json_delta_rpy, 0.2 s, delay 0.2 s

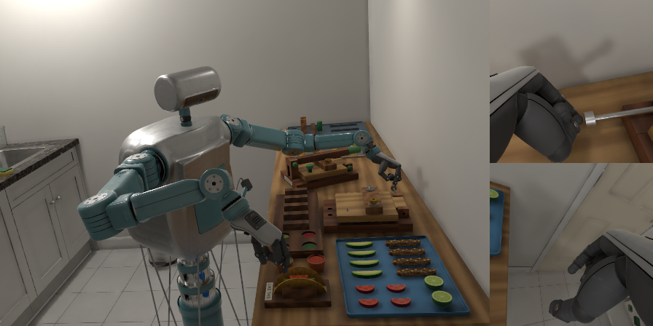R 563 -375 207, 3 16 -99, 97 -25 -1, 29, tips 15 17 124, 15 77 125, 6 43 74. L 625 518 50, 19 -52 -83, -83 -53 14, 0, tips 22 -45 81, 17 -50 125, 6 -44 74. Base. Camera 990 -1125 734, -51 80 -31, 86 50 -11

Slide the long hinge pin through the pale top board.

{"right": {"grip": 0.29}, "left": {"position": {"x": 3.3, "y": -11.4, "z": 1.1}}}
